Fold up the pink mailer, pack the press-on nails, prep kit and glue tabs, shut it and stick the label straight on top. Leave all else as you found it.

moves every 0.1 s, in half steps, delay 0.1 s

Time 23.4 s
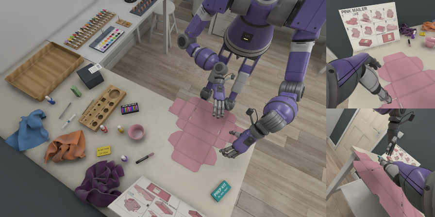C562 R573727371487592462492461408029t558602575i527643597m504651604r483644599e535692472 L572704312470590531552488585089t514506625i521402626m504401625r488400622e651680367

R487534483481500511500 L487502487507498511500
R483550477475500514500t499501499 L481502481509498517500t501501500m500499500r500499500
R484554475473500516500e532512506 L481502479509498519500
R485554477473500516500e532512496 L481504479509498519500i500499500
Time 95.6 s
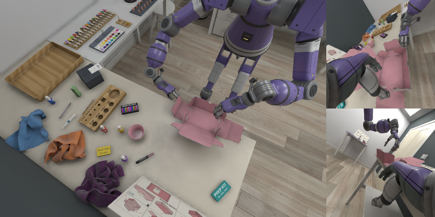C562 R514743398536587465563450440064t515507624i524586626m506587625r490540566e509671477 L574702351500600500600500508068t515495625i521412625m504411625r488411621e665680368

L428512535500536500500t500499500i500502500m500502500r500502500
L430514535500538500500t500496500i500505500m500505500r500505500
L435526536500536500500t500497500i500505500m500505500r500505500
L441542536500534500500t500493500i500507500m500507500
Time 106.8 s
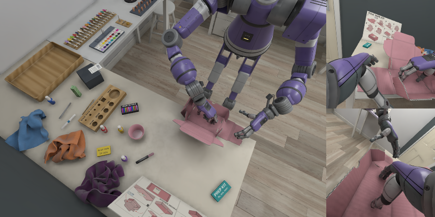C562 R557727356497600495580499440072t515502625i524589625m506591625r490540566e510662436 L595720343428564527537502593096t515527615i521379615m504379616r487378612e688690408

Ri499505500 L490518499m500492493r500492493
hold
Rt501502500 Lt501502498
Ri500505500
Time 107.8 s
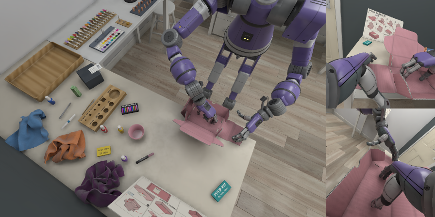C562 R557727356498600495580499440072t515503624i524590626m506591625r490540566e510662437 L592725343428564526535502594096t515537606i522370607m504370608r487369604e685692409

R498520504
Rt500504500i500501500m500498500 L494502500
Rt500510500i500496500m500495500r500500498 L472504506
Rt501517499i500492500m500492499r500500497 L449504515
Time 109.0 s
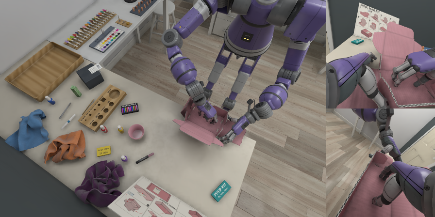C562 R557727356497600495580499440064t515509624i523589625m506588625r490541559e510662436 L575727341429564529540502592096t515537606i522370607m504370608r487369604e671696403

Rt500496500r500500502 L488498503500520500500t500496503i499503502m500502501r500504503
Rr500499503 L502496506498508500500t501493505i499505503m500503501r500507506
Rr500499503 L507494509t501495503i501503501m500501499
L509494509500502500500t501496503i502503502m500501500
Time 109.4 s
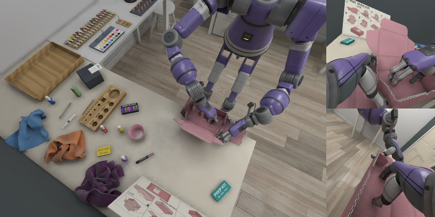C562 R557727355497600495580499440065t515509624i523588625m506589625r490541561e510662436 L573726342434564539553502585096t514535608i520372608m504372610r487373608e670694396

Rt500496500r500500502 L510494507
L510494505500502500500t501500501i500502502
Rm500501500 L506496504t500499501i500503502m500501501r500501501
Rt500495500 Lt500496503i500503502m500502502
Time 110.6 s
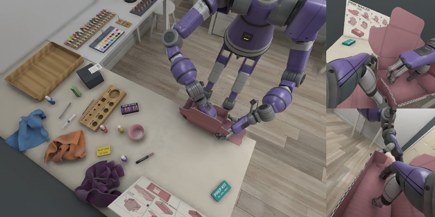C562 R557727355497600495580499440066t515508624i523588625m506590625r490541565e510662436 L575724344434565538552503585096t513526614i521379613m504377613r487379613e673694398

Lt504492504i500506503m500502501r500502501
L494502502t504491505i500507504m500503502r500502502
Lt504490505i500508504m500503502r500502502
Lt503489505i500508504m500503502r500502501
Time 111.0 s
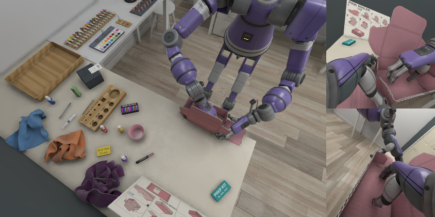C562 R557727355497600495580499440066t515508624i523588625m506590625r490541565e510662436 L575724344434565538552503586096t513524616i521380614m504380614r487381614e673694398

Lt504487505i500508504m500503502r500502501
Lt503486505i500508504m500503502r500502501
Lt503486505i500508504m500503502r500502501
Lt503485505i500509504m500504502r500503502
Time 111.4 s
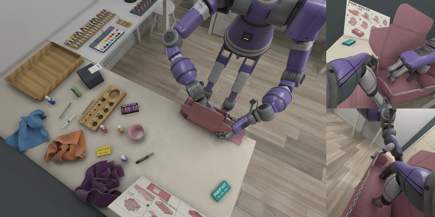C562 R557727355497600495580499440066t515508624i523588625m506590625r490541565e510662436 L575724344434564538552503585096t514519618i521385617m504383617r488383615e673694398

Lt503485505i499509504m500504502
Lt503483505i499510504m500504502r500503502
L494502500t502481505i499512505m500504502
Lt502479505i500513505m500504502r500502502
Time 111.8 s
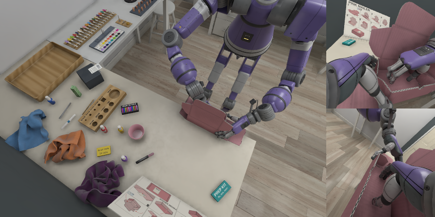C562 R557727355497600495580499440066t515508624i523588625m506590625r490541565e510662436 L575724344434564538552503585096t514516620i520387618m504388619r488386617e673694398

L494504500t502478505i500514505m500505502r500502501
Lt502475504i500516505m500506502r500503502
Lt502473504m500507502
Lt502472504i499517505m500507502r500502501
Lt502471505i499518506m500508503
Lt502470505i499519506
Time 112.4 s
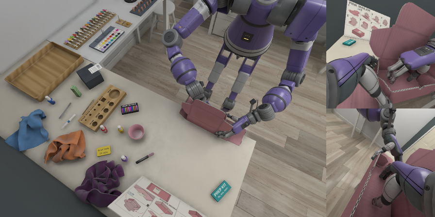C562 R557727355497600495580499440066t515508624i523588625m506590625r490541565e510662436 L575724344434564538551503586096t514516620i521387619m504390622r488390620e673694398

Lt502469504m501509502
hold
R496518506 Lt501467504i499520505m501510502
R496504506 Lt501466504i499521506
R498488506
R500472504 Lt501465503i498523506m500512502
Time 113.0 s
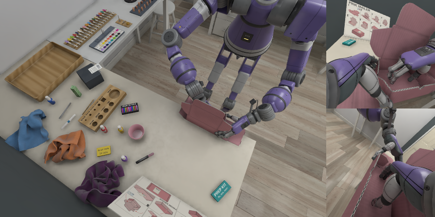C562 R557727356497600496580500440070t515505624i523589625m506590625r490541565e510662437 L575724344434564538552503586096t515514621i521386619m504390622r488391620e673694398

R500460502t500504500i501496500m500497500r500500501 Lt500464502i498524506
R502460502t501506500i500497500m500498500 Lt499464502i498526506m501513502
R502462502t501516500i500492500m500493500r500500499 Lt499464502i498527507
R498460506500502500500t500504500i500496500m500496500r500500501
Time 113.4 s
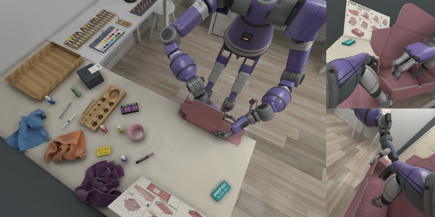C562 R557719357497600495580500440064t515508624i524587625m506588625r490541566e507659437 L575724344434564538552502586096t516512622i522384619m503391622r488390620e673694398

R491458511502504498500t500503500i500495500m500495500 Lt498464501i498528507m502513502
R481452521502504498500t500499500i500499500m500499500
R466448530504506498500t500509500i500496500m500496500r500500499
R457444537504508496500t500501500i500498500m500498500r500499500e467462544 Lt497465501m502514503
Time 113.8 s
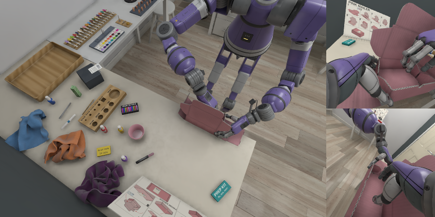C562 R554708360497600496578500438053t515514624i523582625m506583625r490541566e504654440 L575724344434564538552502586096t516512622i522384619m503391622r488390620e673694398

R451444545504508494500t500501500i500496500m500495500
R444456552501508492500t500503500m500498500
R436474562497506490500t500498500i500499500m500498500
R429490569493506487500r500501500
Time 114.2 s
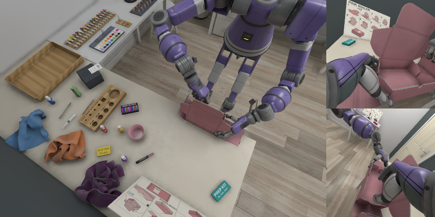C562 R542697371502600497574497433045t515518624i523578625m506579625r490540566e497647453 L575724344434564538551502586096t516512623i522384619m503391623r488390620e673694398

R427502571489504487500t500495500i500502500m500501500
R429510569487502485500t500497500
R434518566487502485500t500497500i500503500m500502500
R444542556483502481500t500497500m500502500
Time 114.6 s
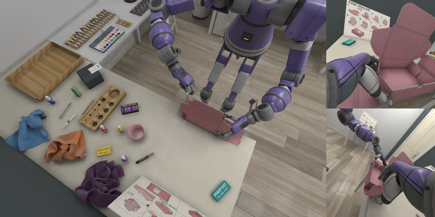C562 R527698386512599488571483432050t515514624i523579625m506580625r490541566e494643475 L575724344434565538551502586096t516512623i522384619m504390623r488390620e673694398

R463566542479502479500i500503500m500502500
R474584530478500476500t500497500i500503500m500503500e517536521 L500504500
R485586521477500478500e518548503
R493554510485500487500 Lt496465501i497528507m503515502r500501501
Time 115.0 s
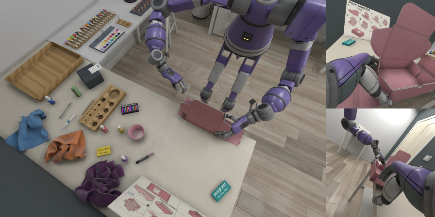C562 R520712395528592473566461436056t515511624i523583625m506583625r490541566e497647487 L575724344434565538551502586096t516512623i522384619m504390623r488390620e673694398

R500518502
hold
R502500500 Li497527507r500502501
hold
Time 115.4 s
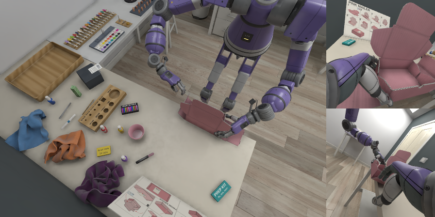C562 R519717395532590469564456438058t515510624i523584625m506584625r490541566e499651486 L575724344434565538551502586096t516512623i522384619m504390623r488391621e673694398

hold
R500500500 Li496526507r500503501
R500500502
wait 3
R495520492498500498500 Lt497465501i496525506r499503501
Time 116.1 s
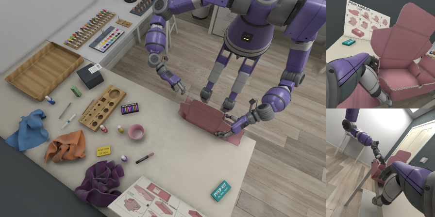C562 R519717395531590469565456438058t515510624i523584625m506584625r490541566e499651487 L575724344434565538551502586096t516512623i522384619m504390623r488392621e673694398

R491538485496500494500
R493544482496500494500 Lr499504501
R495542480494500496500
R499542478
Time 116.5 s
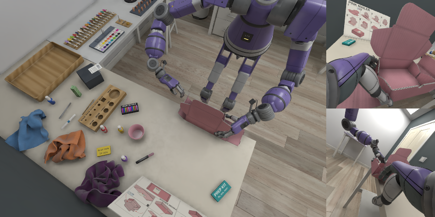C562 R518723393534588467563452439058t515510624i523584625m506584625r490541566e501657483 L575724344434565538551502586096t516512623i522384618m504390623r488392621e673694398

R507538478498500498500t500501500i500498500m500498500e520540473 Li496524507m503516502r500505501
R513518479496498498500t500506500r500500499
R519498481496496496500t500503500i500498500r500499500 Lr500506502
R517486479496494496500t500506500i500497500m500498500 Lr500508502
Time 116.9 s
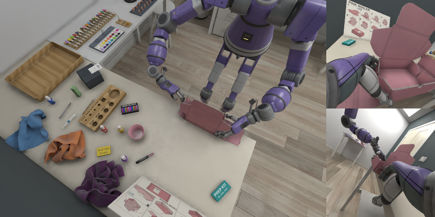C562 R520730388537586465562449441056t515511624i523582625m506582625r490541566e505665477 L575724344434565538552502586096t516512623i521384618m504390623r488392621e673694398

R518484477496492496500t501515498i500492499m500492499r500500498
R516484477494494494500t502529494i499485498m500486497r500500497 Li497523506r500506502
R520484477494494494500t503532491i499483497m499484496
R520484475494494494500t502520494i499487498m500488497r500500497
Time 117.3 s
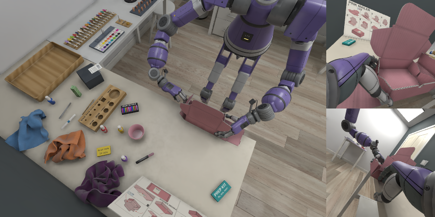C562 R524727384542583464563444446032t516527623i523574624m506574624r490540564e505667473 L575724344434565538551502586096t516512623i521384618m504390623r488392621e673694398

R520486475494494494500t498483505i501504502m500505504r500500503
R518488477494494494500i501509503m501512506
R515490479495494492500t498480506i501506502m500511505
R511492481493494489500m500507502
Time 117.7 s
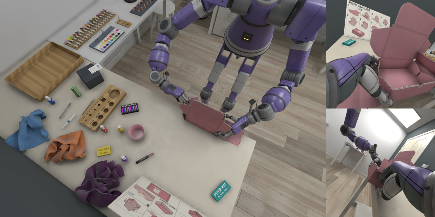C562 R528723379548579462563439451023t516530623i523569625m506568625r490540565e507669469 L575724344434565538551502586096t517511623i521384618m504390623r488392622e673694398

R509496483493496489500
R507498488494498494500
hold
Lt494465501i498523507
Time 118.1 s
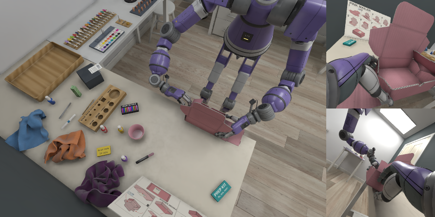C562 R530722375554574460560433456032t515523624i524570625m506570626r490540566e509671464 L575724344433565537551503586096t517511623i521383618m504390622r488392622e673694399

hold
R502500498500498500500t500503500i500498500m500500501
R500492494494494494500t500505499i500499500m500498499r500500499e511512483
R499484492489492485500t501512497i500495499m500494498r500500497e520520469
R501482492487492479500t501520495i499491498m500491497e524522466
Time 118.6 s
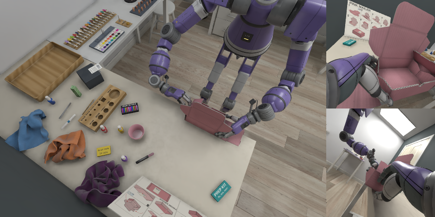C562 R530721375557572460559430459028t515525624i524569625m506568626r490540566e510673462 L575724344433565537551503586096t516511623i521383618m504390622r488392622e673694399

R503480492487494479500t502520494i499490498m499491497e526522468
R507480492489496481500t501509497i499496499m499496498e524520478
R511484493491498485500t499491502i500504501m500505501r500500501
R515488491495500492500t498478505i501511502m501512503r500500502
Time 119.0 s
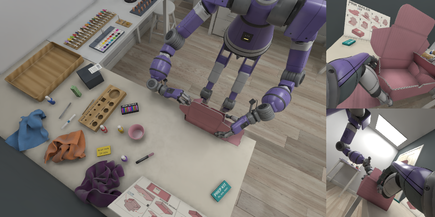C562 R531716373569558456549419469000t517545619i523559623m506559622r490540563e515677456 L575724344434565538551502586096t516511623i521383618m504390623r488392622e673694398

R517490491t498483505i501507502m501508503
R519494491505500508500t499485503i501509501m500509502r500500502
R517496491511500517500t500495501i500502500m500502500
R517498489511500517500t500493500i500507500m500509501
